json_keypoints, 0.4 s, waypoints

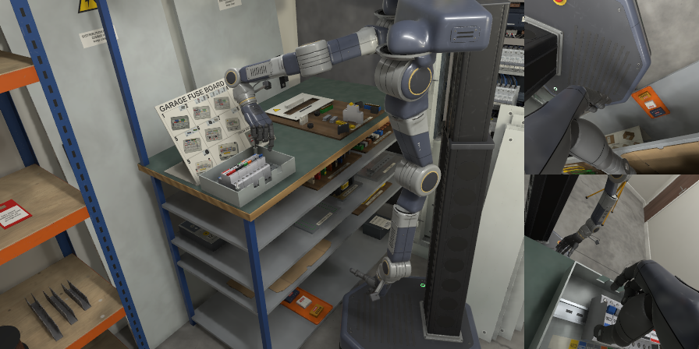R 501 -47 975, 5 6 -100, -74 67 0, 39, tips 15 10 125, 15 83 125, 7 44 69, -10 41 60, -22 40 54. L 170 92 513, 72 -58 -38, 49 6 87, 96, tips 15 12 123, 21 -106 124, 4 -106 125, -13 -107 122, -28 -104 102. Base. Camera 162 1231 1616, 23 -84 -50, -97 -21 -10
{"right": {"points": [495.0, -54.4, 1094.6, 522.6, -66.8, 974.8, 479.1, -27.4, 975.1], "thumb": [14.7, 9.6, 124.6], "index": [14.6, 82.7, 125.5], "middle": [6.7, 43.9, 69.0], "ring": [-10.0, 41.1, 60.5], "little": [-22.0, 40.0, 54.5]}, "left": {"points": [83.5, 161.7, 557.7, 199.1, 95.5, 563.1, 141.8, 89.0, 462.4], "thumb": [15.1, 12.0, 123.1], "index": [21.1, -105.7, 124.2], "middle": [4.0, -106.2, 125.3], "ring": [-12.5, -106.9, 121.6], "little": [-28.1, -104.4, 102.2]}, "base": [0.0, 0.0, 0.000]}

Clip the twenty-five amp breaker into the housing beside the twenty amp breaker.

{"right": {"points": [450.8, -114.3, 1096.9, 469.3, -138.1, 977.0, 446.4, -83.5, 977.2], "thumb": [14.7, 10.6, 124.6], "index": [14.7, 82.6, 125.4], "middle": [5.7, 44.0, 73.5], "ring": [-9.9, 40.8, 65.0], "little": [-21.5, 39.3, 59.7]}, "left": {"points": [83.8, 161.6, 557.6, 199.5, 95.5, 562.8, 142.1, 89.1, 462.2]}}
